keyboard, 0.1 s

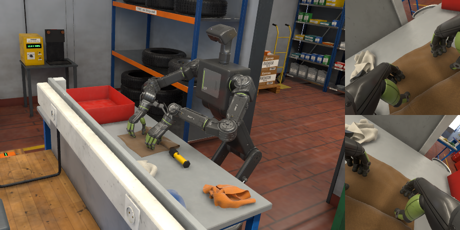R -129 801 1764, 17 98 -9, -81 9 -58, 43, tips 15 18 124, 21 76 126, 4 75 125, -12 75 122, -28 77 109. L -36 801 1650, -2 98 20, 82 -10 57, 39, tips 15 -21 124, 21 -75 125, 4 -76 125, -13 -74 122, -27 -76 109. Base. Camera 1670, 3 36 93, 100 -8 0

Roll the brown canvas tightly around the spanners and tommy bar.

R> z7 thumb 0 -3 0 index 0 2 -1 middle 0 2 0 ring 0 3 0 little 0 3 0 L> w1 z9 thumb 0 4 0 index 0 -3 0 middle 0 -2 0 ring 0 -4 0 little 0 -3 0
